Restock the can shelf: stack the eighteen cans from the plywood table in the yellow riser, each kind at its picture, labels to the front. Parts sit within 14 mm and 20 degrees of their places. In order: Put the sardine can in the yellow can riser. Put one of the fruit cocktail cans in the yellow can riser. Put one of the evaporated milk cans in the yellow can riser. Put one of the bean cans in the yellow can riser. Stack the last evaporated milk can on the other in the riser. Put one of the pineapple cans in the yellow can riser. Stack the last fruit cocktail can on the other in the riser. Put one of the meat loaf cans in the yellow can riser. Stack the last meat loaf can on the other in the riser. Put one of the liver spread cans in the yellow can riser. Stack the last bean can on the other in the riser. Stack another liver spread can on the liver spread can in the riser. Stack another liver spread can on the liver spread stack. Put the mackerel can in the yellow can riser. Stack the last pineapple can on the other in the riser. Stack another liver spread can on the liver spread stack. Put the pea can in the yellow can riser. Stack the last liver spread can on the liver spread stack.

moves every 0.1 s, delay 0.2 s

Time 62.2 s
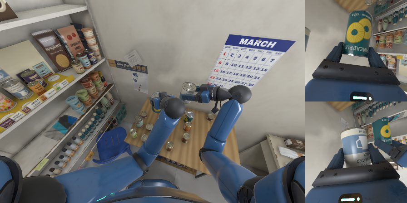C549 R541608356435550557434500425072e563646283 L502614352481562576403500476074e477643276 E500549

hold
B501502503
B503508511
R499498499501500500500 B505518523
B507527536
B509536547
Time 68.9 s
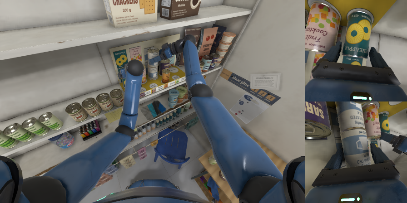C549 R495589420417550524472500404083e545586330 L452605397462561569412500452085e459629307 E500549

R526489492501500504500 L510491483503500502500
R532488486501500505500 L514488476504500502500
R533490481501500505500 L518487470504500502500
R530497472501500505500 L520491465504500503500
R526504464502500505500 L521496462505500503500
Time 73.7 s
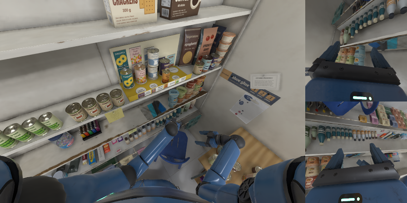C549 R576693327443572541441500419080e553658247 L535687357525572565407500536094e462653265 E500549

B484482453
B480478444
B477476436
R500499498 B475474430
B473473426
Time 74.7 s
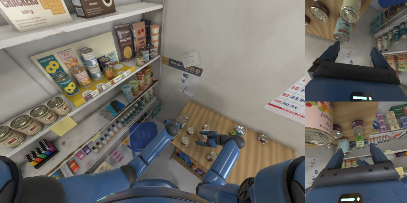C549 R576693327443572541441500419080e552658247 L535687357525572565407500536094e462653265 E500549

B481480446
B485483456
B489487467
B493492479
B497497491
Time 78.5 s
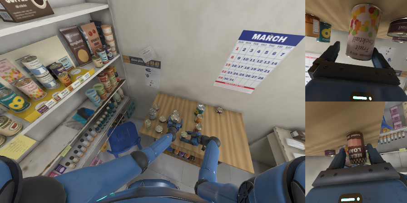C549 R557717340437562546441500419059e552658249 L546705376535538586407500538094e475643278 E500549

hold
hold
R500497500 L500496499
R500492500 L500490499
R499483500 L499478501501499500500
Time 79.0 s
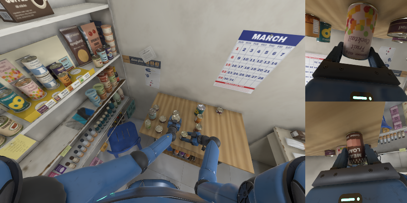C549 R557717340437562546441500419052e552658249 L546705376535538586407500538074e475643278 E500549

R498473500500501501500 L496466500
R495464502500502501500 L489456496501497500500
R490457507500504500500 L479452494501494500500
R485454512501506500500 L472451492501491499500
R482455516501507500500 L467452492501490499500
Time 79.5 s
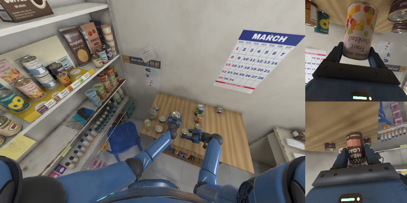C549 R556704341438562548439500421052e550658247 L542690375532538587406500534074e468648271 E500549

R482456517500508501500 L466453493501490500500
R482456517500509501500 L465453493501489500500
R482456517501508501500 L466454493501488500500
R481456517501508500500 L466453493502488500500
R481456517500508500500 L465453492502489500500
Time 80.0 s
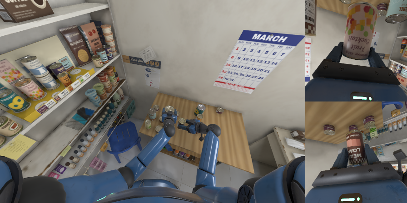C549 R548682350445562555429500429052e548659245 L526668371517539591402500518074e459654263 E500549

R482456517500509501500 L465453492501489500500
R482456517501509501500 L465453492501489500500
R481456516501508500500 L465453492502488500500
R482456517500508500500 L465453492502488500500
R482456517500508500500 L465453492501488500500
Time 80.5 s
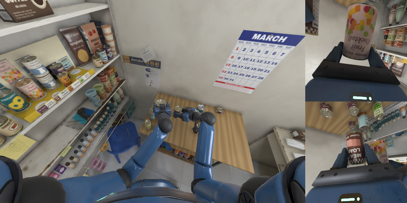C549 R537656360455562565418500443052e549658252 L506641367497539592400500496074e457655262 E500549

R482456516501508501500 L465453492501489499500
R482456516501508501500 L465453492501489500500
R482456516500508500500 L465453491501488500500
R482456516500508500500 L465453491502488500500
R482456517501509500500 L465452491502488500500
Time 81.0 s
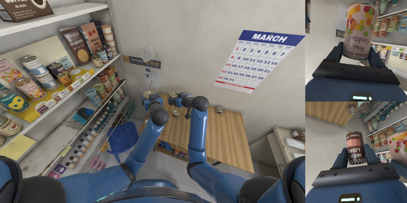C549 R528634369465561571410500455052e547654270 L489619363480539590402500479074e461652268 E500549

R482456516501509500500 L465452490501488500500
R483459514500507500500 L467456491501489500500
R485465512500506500500 L471461492501490500500
R489473509501505500500 L477468493501492500500
R493482505501503500500 L485477495501494500500
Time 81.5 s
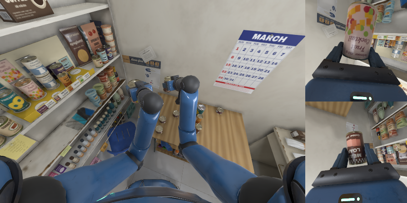C549 R518611379477562575405500470052e538642292 L471596358463538584409500460074e470644280 E500549

R497490502 L492487496
R499495500500501500500
L500497499501499500500
L500498499
hold
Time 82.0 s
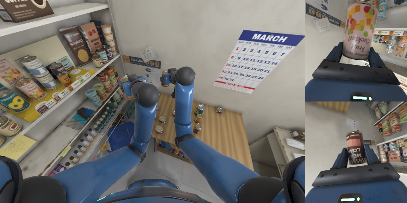C549 R514602382481562576403500476052e534636299 L463586356456538581412500452074e473639287 E500549

B500501502
B501503511
B502507523
R498499499 B504511536
B505515546
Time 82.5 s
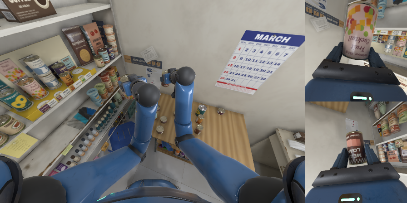C549 R514602382481561577403500476052e534636299 L463586356455538581413500451074e473639288 E500549

B506518556
B506520564
B506522569
B506523573
B507523575
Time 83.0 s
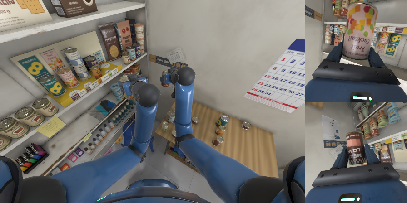C549 R515603382481562576403500476052e537636297 L463586356455538581413500451074e476639287 E500549

B507523575
B507522573
B506521568
B506519562
B505517554
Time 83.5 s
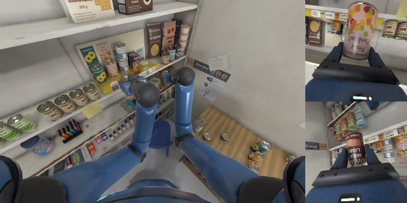C549 R515603382481562576403500476052e537636297 L463586356455538581413500452074e476639287 E500549

B504513544
B503510533
B502506521
B501503509
hold
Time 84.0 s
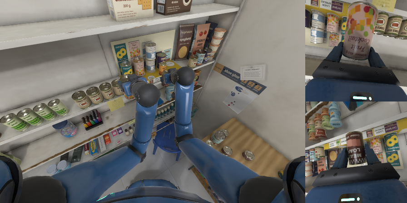C549 R515602382482562576403501476052e536636299 L464586356455538581413500452074e475639287 E500549

hold
hold
hold
hold
R495499505
